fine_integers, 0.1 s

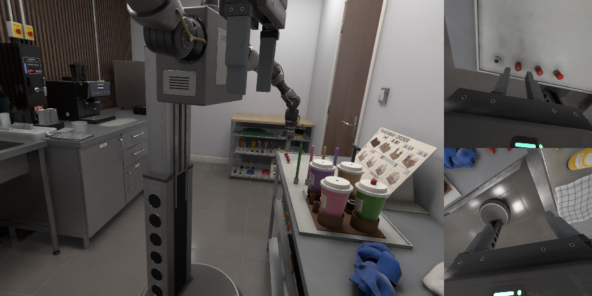R 371 -512 461, 0 0 -100, 0 -100 0, 110. L 279 695 72, 0 0 -100, 25 -97 0, 32. Base. Camera 462 -822 463, -37 89 -27, 92 39 5
37138,-51235,46060,-31411,4,0,11000,27911,69478,7199,31154,4015,-40,3238,0,0,0

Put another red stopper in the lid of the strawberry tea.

37147,-51236,46060,-31412,1,-4,11000,27918,69481,4886,31158,4024,-30,3238,1,0,3
